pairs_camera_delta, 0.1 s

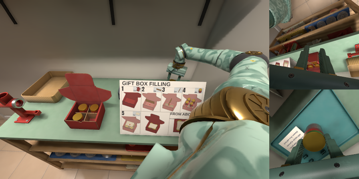R 262 -56 733, -2 73 68, -85 -37 38, 50. L -508 235 252, 25 48 84, -75 -46 48, 24. Base. Head -48 42. Camera 581, 0 -74 -67

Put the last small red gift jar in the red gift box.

R: position x=-41 y=-25 z=-22 rotation rx=+0.5 ry=-2.0 rz=+1.5 grip=-10 | L: position x=-1 y=+0 z=+0 | base forward=+0 left=+0 turn_left=+0.0
